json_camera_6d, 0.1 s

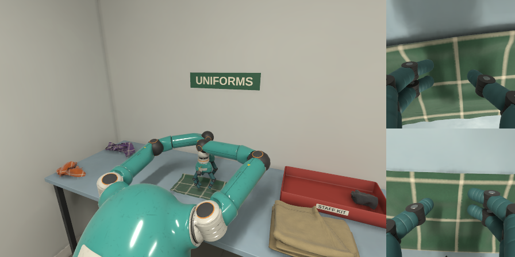R 62 310 1156, 5 94 33, -94 -7 32, 43, tips 0 -31 146, 12 29 147, -12 29 146. L 88 271 1280, 3 94 33, 83 16 -53, 42, tips 0 30 146, 12 -29 147, -12 -29 146. Base. Camera 735, -3 -95 -32
{"right": {"position": [0.062, 0.310, 1.156], "rotation": [-0.328, 0.326, -0.887, -0.944, -0.066, 0.325], "gripper": 0.043, "thumb": [0.000, -0.031, 0.146], "index": [0.012, 0.029, 0.147], "middle": [-0.012, 0.029, 0.146]}, "left": {"position": [0.088, 0.271, 1.280], "rotation": [0.553, -0.292, 0.781, 0.833, 0.161, -0.530], "gripper": 0.042, "thumb": [0.000, 0.030, 0.146], "index": [0.012, -0.029, 0.147], "middle": [-0.012, -0.029, 0.146]}, "base": [0.000, 0.000, 0.000]}

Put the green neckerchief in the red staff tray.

{"right": {"position": [0.053, 0.314, 1.165], "rotation": [-0.412, 0.306, -0.858, -0.911, -0.106, 0.399], "gripper": 0.043, "thumb": [0.000, -0.031, 0.146], "index": [0.012, 0.030, 0.147], "middle": [-0.012, 0.030, 0.146]}, "left": {"position": [0.103, 0.276, 1.281], "rotation": [0.474, -0.294, 0.830, 0.880, 0.128, -0.457], "gripper": 0.042, "thumb": [0.000, 0.031, 0.145], "index": [0.012, -0.030, 0.147], "middle": [-0.012, -0.029, 0.146]}, "base": [0.000, 0.000, 0.000]}
